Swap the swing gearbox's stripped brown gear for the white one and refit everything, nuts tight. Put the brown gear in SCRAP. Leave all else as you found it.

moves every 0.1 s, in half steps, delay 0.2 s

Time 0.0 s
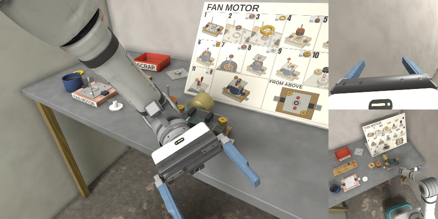C535 R514572293537507408412536468110e454495305

hold
B500500503
B500500511
B500500523
B500500538
R499500502 B500501553
B500501567
R499500502 B501502579
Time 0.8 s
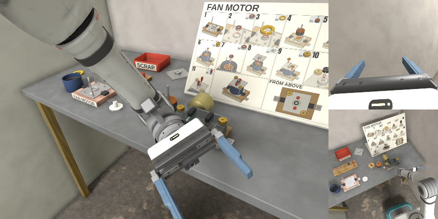C535 R512572297541507409414536464110e453495307

R499500502 B501502591
B501504599
R499500501 B501505606
R499500501500498500500 B501507610
R498500501 B501508613
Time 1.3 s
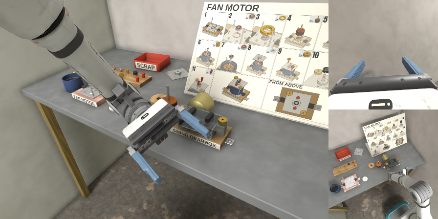C535 R501572319560507420424536446110e442495315

B501510612
B502513610
B501515604
B500515600
B502519589
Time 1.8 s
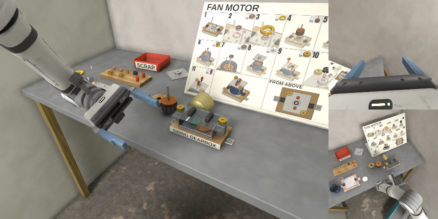C535 R479572344581507442444536425110e424495322

B503521580
B503521571
B504523558
R500500500 B504524541
R502500502500502500500 B503524526
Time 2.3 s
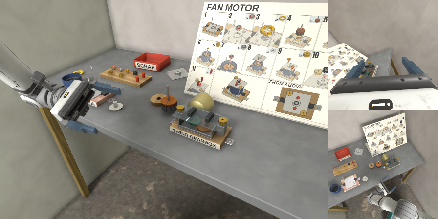C535 R458572358593508464463536414110e408495324

R506500497 B504525513
B508525504
B515525498
B524525490
R502500502 B532524484
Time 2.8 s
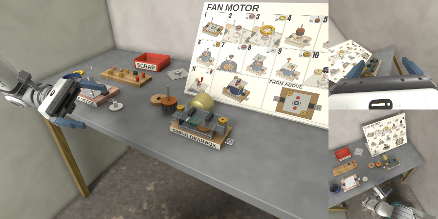C535 R449572364595507471470536412110e402495325

B538524483
B544523482
R500500500 B548522482
B551522482
B552521482
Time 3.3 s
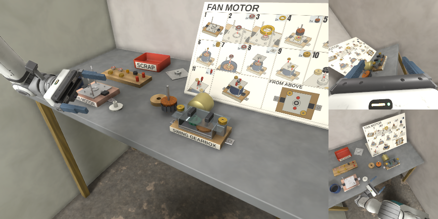C535 R445572382596507472471536411110e398495341

B551520482
B549520481
B545519481
B539519481
B531519481
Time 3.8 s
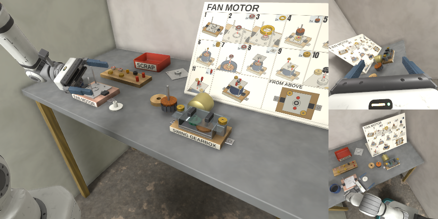C535 R441572407596507472471536411110e395495366

B524518481
B515518481
hold
hold
hold
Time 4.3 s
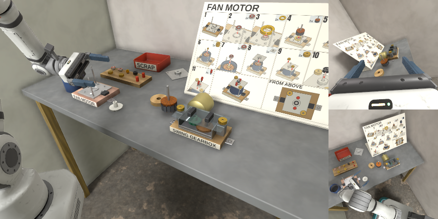C535 R440572419595507471470536411110e392495380

hold
hold
hold
R502500500
hold
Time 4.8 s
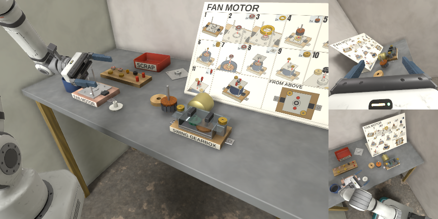C535 R442572418595507469469536412110e394495380

hold
hold
R513498494529504504460 B500500500
R529498488562508508460
R546496480590516512460
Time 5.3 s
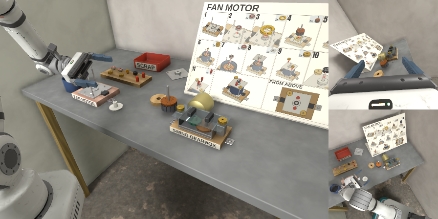C535 R442573418595508469468537412110e394495380

R552496479603526514460
R552496479609536517460
R552494479607544518460
R549494477603554518500
R550494479599562519500
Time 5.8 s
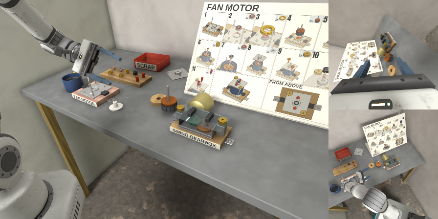C535 R454572413585544471449582476073e401485363

R548494479592570522500
R548492479586576525500
R548490481578582526500
R548490481572588527500
R546490480563594530500
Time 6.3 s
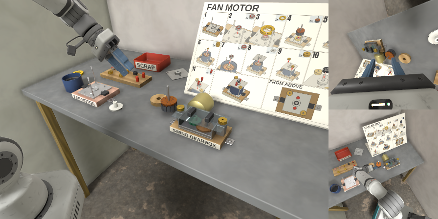C535 R466570408557580480452552570046e407480344

R546490480555598533500
R544488480547600536500
R542488482539600537500
R536488483527588535500
R529492488516568528500
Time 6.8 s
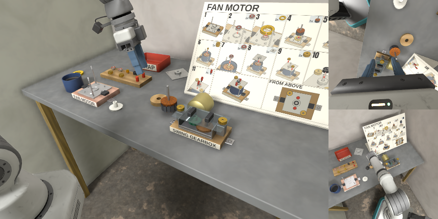C535 R478567404519598493523502597046e412479339

R515496494506538517500
hold
hold
hold
R510512497500524498500
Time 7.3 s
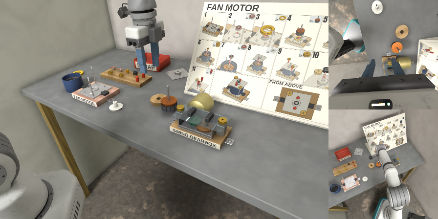C535 R483566402499600500560501580046e419480341

R523528493502554498500
R539546487502586500500
R546558484500608500500
R550564483500620500500
R550564483500624498500
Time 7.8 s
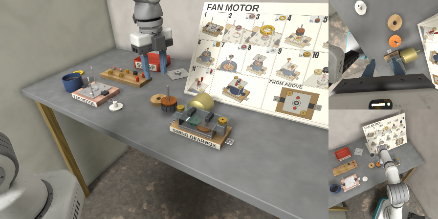C535 R488572400500600500588500547046e422481343

R550564483500624498500
R548562483500618498500
R541550486500596498500
R529534490500570498500
R516516496500538498500
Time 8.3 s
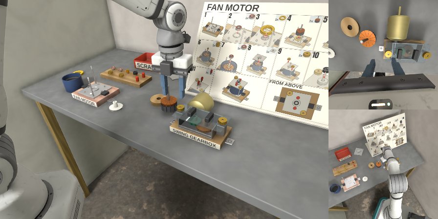C535 R501588396499600500585500447046e434486348

hold
hold
hold
R500500500500500500500
hold
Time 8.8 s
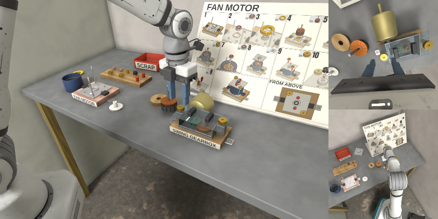C535 R504592395500600500570500428046e438488349

R502506500500500500487
R504514499
R504524499
R502530500
R500530498
R500528500
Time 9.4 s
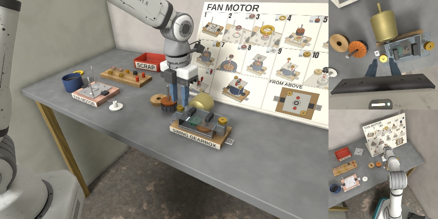C535 R505594395500600500570500428033e439489350

R500520500500500500480
hold
hold
hold
R498502500500482500500
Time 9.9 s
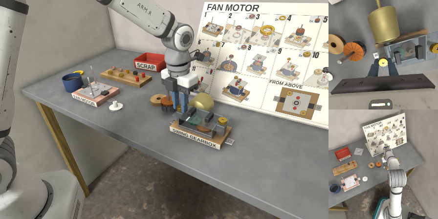C535 R505600395500600500570500428024e441490351

R498502500500452500500
R498502500500418500500
R498502500500394502500
R498502500500378502500
R498502500500372502500
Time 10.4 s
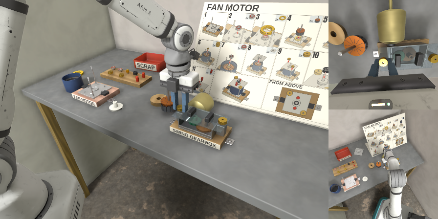C535 R505600395500600500588500452024e441490351

R498502500498372502500
R496502501498372502500
R496502501499372504500
R496502501498372502500
R496502501496372503500
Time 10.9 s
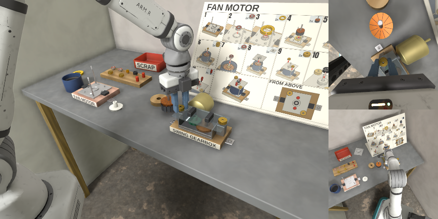C535 R505600395501600501584499555024e441490351

R496502501496372503500
R496502499496374503500
R496502499496374503500
R496502499494372501500
R496502499494372501500
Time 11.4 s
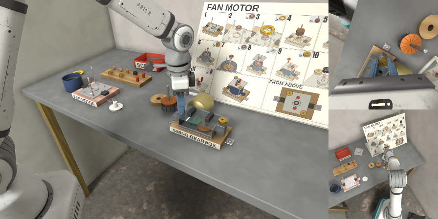C535 R505600395501600502488498599024e441490351

R496502499496382501500
R495502497496398501500
R495502497496428501500
R497502496496464499500
R497502496496488499500
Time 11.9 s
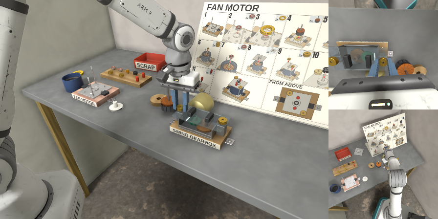C535 R505600395500600501409499541024e442490351

hold
hold
R498502498498470500500
R500502498498436500500
R500502500498406500500
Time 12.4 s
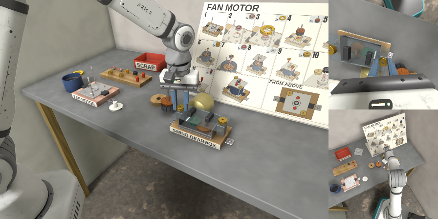C535 R505600395500600501403499526024e442490351

R500502500498388500500
R500502500498380500500
R500502500498378500500
R500502498498378500500
R500502498498376500500
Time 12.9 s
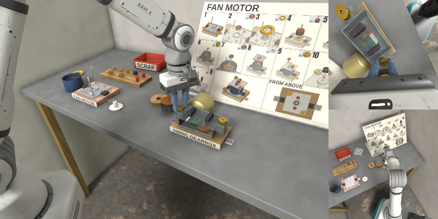C535 R505600395500600501414500449024e442490351

R500502498498376500500
R500502498498380500500
R500502500498394500500
R500502500498414500510
R500502500498450500500
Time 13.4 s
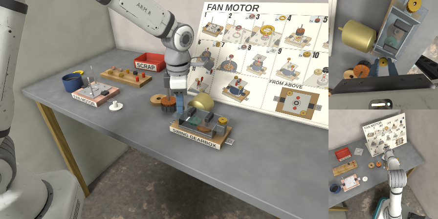C535 R505600395500600501502501400024e441490351

R500502500498480500500
hold
hold
hold
R500500500500504500500
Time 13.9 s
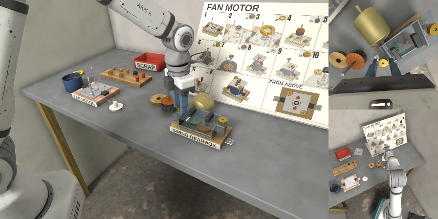C535 R505600395500600500541500409034e441490351

R500500500500532500500
R500500500500566500500
R500500500500596498500
R500500500500616498500
R500498500500624498500
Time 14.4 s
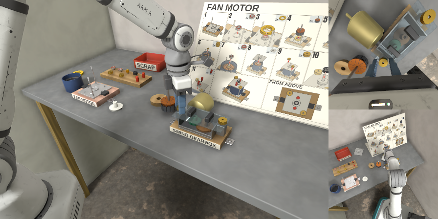C535 R505600395500600500512500401034e442490351

R500498500500628500500
R500500500500628500500
R500500500500628500500
R500500500500626498500
R500500500500626498500
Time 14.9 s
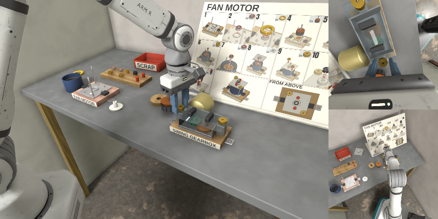C535 R505600395500600500417500444034e441490351

R500500500500628498500
R500500500500628500500
R500498500500628500500
R500498500500628498500
R500500500500628498500
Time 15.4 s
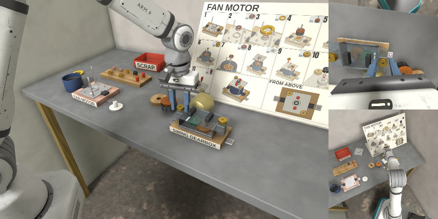C535 R505600395500600500413500550034e441490352

R500500500500626498500
R500500500502626500500
R500498500502628498500
R500500500500628498500
R500500500500628500500
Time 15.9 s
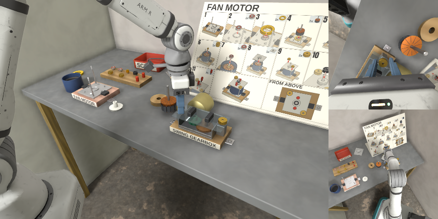C535 R505600395500600500507500600034e441490352

R500500500500628500500
R500498500500628498500
R500500500500626498500
R500500500502626498500
R502500500502628498500
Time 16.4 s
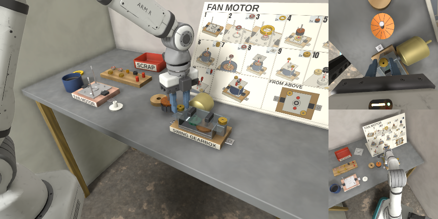C535 R505600395500600500593500537034e441490352

R500498500500624498500
R500500500500610500500
R500500500500588500480
R500500500500552500500
R500498500500520500500
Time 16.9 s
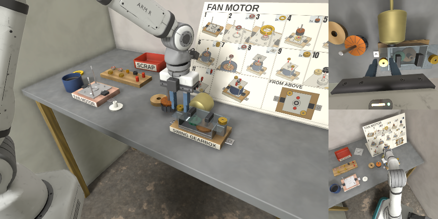C535 R505600395500600500579500439034e441490351

R500500500500504500500
hold
hold
hold
hold
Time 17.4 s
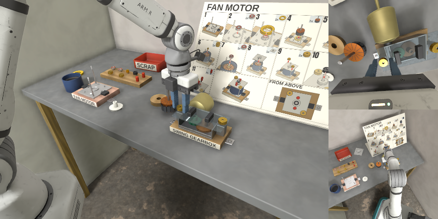C535 R505600395500600500568500427034e442490351

hold
hold
R500500500500494500500
R500498500500468500500
R500498500500436500500
R500498500500404500500
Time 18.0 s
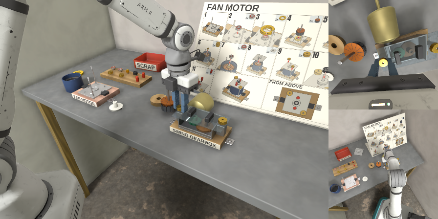C535 R505600395500600500569500428024e442490351

R500498500500384500500
R500498500500374502500
R500498500500372502500
R500498500500372502500
R500498500498374502500
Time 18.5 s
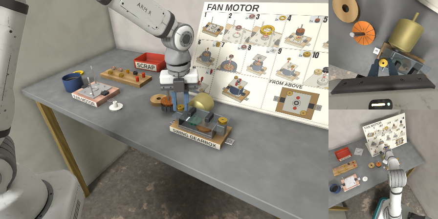C535 R505600395500600500600500502024e441490351

R498498500498374502500
R498498500498372502500
R498498500498372502500
R498498500496372503500
R498498500496372503500
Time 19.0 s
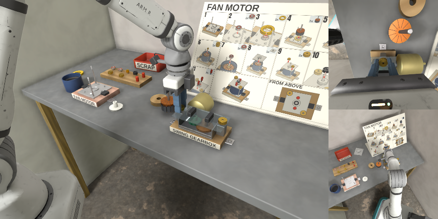C535 R505600395501600501542499591024e441490351

R498498500496372503500
R498498500496374503500
R498500500496374501500
R498498498496372501500
R500498498496372501500
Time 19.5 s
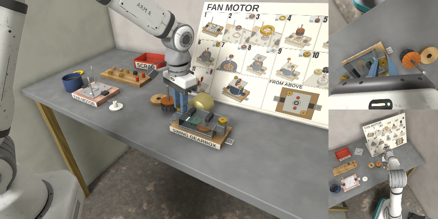C535 R505600395500600501436499577024e441490351

R500500498496372501500
R500500498498372500500
R500500498498372500500
R500500500498372500500
R500500500498374500500
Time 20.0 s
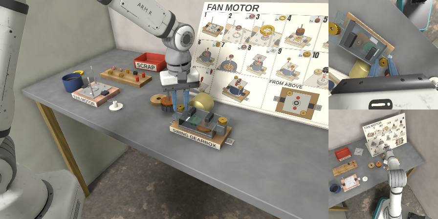C535 R505600395499600501403500476024e442490351

R500500500498374500500
R500500500498372500500
R500500500498374500500
R500500500498390500500
R500500500498412500500
